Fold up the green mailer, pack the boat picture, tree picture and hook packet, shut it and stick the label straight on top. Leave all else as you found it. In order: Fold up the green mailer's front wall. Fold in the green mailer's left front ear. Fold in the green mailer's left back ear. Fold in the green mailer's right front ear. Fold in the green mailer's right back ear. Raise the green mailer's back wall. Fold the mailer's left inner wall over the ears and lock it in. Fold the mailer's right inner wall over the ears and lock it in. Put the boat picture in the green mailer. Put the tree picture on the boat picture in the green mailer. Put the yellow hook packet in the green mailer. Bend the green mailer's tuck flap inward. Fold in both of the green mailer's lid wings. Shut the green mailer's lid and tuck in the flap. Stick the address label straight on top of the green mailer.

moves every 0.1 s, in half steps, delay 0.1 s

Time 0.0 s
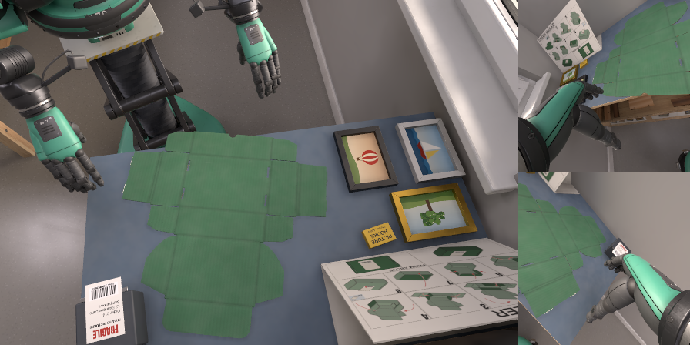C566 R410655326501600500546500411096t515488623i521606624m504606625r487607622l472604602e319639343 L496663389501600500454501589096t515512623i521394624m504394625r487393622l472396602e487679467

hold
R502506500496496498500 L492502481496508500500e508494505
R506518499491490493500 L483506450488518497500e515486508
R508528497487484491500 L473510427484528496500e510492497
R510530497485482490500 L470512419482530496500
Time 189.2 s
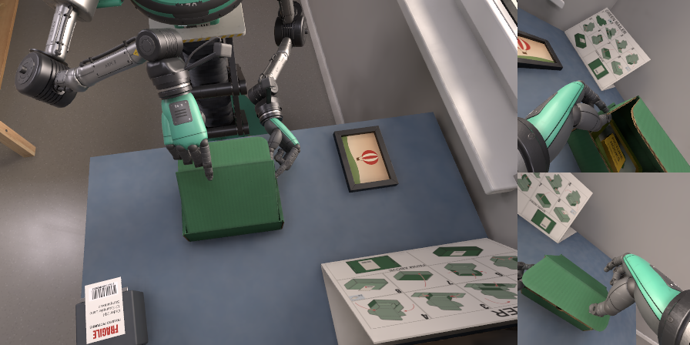C566 R474646324510598484525482405052t515501624i515592626m506544575r490540566l478539559e388639366 L508675328463514408407491537000t516461624i517448625m506455563r490457556l478458551e525692459

hold
Lt504477490
R502500498500500500500t500502500i500499500
R514512501504500502500t500507500i500493500
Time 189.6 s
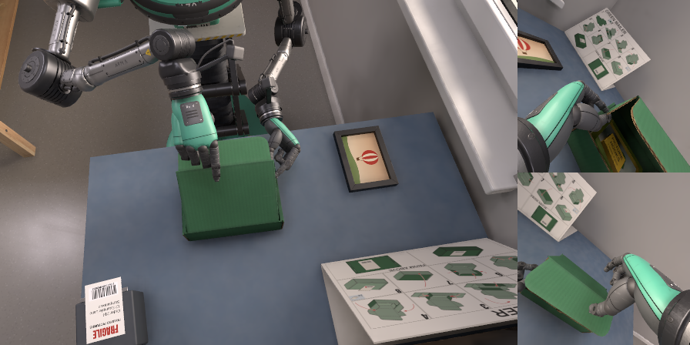C566 R477646324505598483527483405052t515501624i515592626m506544575r490540566l478539559e390638365 L508675328463514408407491537000t516461624i517448625m506455563r490457556l478458551e525692459

R527528507508498503500t500512500i500489500 Lt503480492i503517493
R533540511t500502500i500499500 Lt501492497i501507497
R529542513t500508500i500493500m500500498r500500499l501500499 Lt500501500i499500500
R515544512494500497500t500502500i500497500m501500500r500500501l501500500 Li498499500
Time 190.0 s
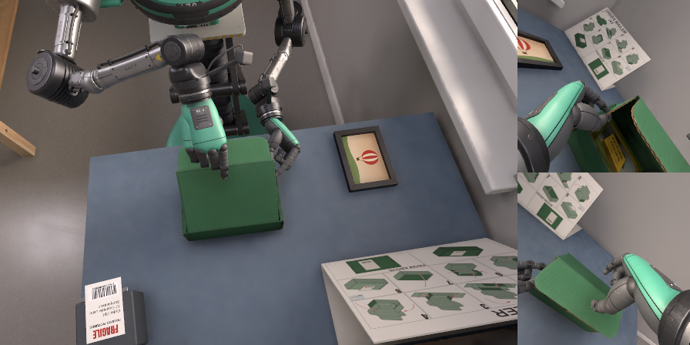C566 R481651325503599487528486405040t515510624i515584626m506544575r490540566l478539559e394639365 L508675328462514408407491537000t516461624i518447626m506455563r490457556l478458551e525692459

R505544515488500495500t500504500 Lt500501500i499498500
R496544516484500494500t501504500i500496500r500500501 Lt501502500i500498500
R496542518484500494500t501513499i501487499m500500497r500500497l500500498 L498498498t501504500i500495500m500500501r500500501
R497530512488500497500t502521496i502479496 L498494498t501508500i499490499m500499503r500501502l500500503
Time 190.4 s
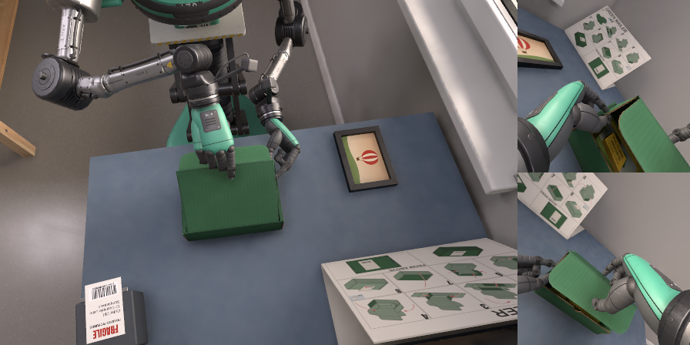C566 R483659328506598481527480406034t515513624i515581626m507544574r490540566l479539559e392644367 L508675328462514409408491537000t515464624i516445626m506455563r490457556l478458551e526692459

Rt500498500i500502500m499500501r500500501l500500501 L500490500t500508500i498490499m500502506r500502506l501502505
R498504500t499491500i499509500r500500502l500500502 L499488506t499504500i499494500m500502508r500501504l501502506
Rt500488501i499512501m500500502 L497488512t500503500i500499500r500501506l500501503
Rt500492501i500504500 L497490528m500499503r500501505l500500502
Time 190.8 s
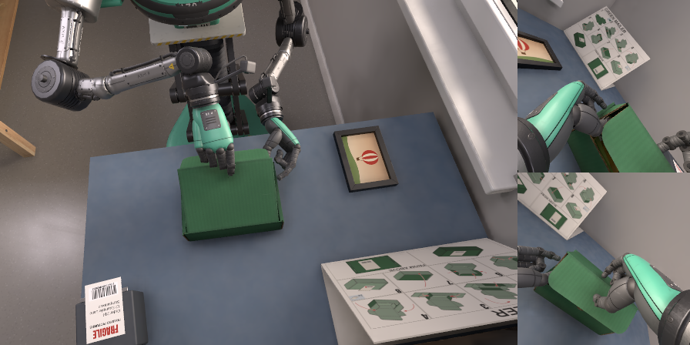C566 R483662329507597476527475407029t515517624i515577625m506544574r490540566l479539559e390647368 L508674328461514409408491538011t515471624i515435625m506456569r490459561l479460556e526692459

L498492542i500502500m500500502l500500502
Ri500498500 L507492545504504496500m500500502r500500502e530486539
Rt501501500i500499500 L519492534509510493500e562476526
R500502498 L529492515513518487500m500500502l500501501
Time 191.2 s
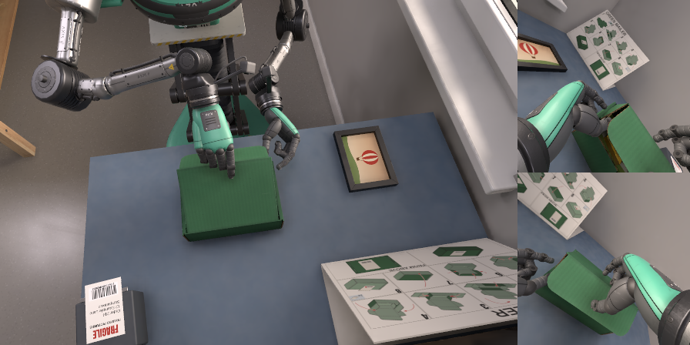C566 R483662329507597476527475407038t515509625i515581625m506544574r490540566l479539559e390647368 L508673335461515409408491538010t514471624i515436625m507456572r490460565l478460558e528691465

Rt500502500 L532492497518524484500t500499500
Rt500503500 L533490487520528482500t500498500l501501501
Rt500504500 L534488485522528480500
Rt500505500 L532488485522528480500
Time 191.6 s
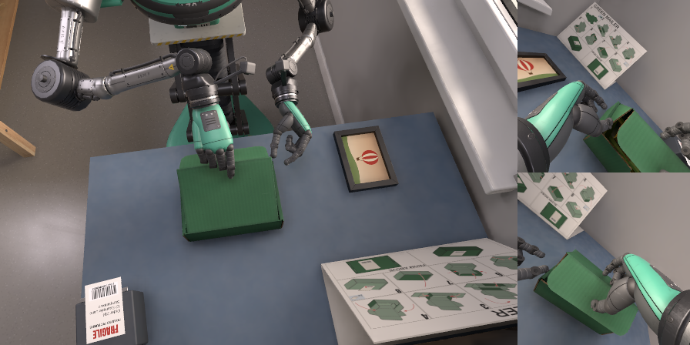C566 R483663329507597476527475407038t515509625i515580625m506544574r490540566l479539559e390647368 L514672337450530418414495551010t515471624i515436625m507457574r490460566l478461559e547682464

L530488485522528480500
Rt501505500 L528490483520528482500
Rt501506500 L526490483518530482500
L520490480514530479500
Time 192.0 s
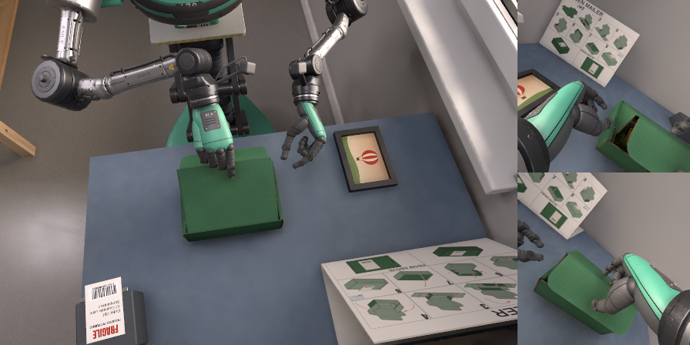C566 R483663329507597476527475407037t515510625i515580625m506544574r490540566l479539559e390647368 L519671335443546432423498564009t515470624i515436625m507457574r490460566l479461560e566667457

Rt501506500 L516490478512530479500
L513490475508530479500
L509490473506530479500
Rt500503499 L503490470502530478500
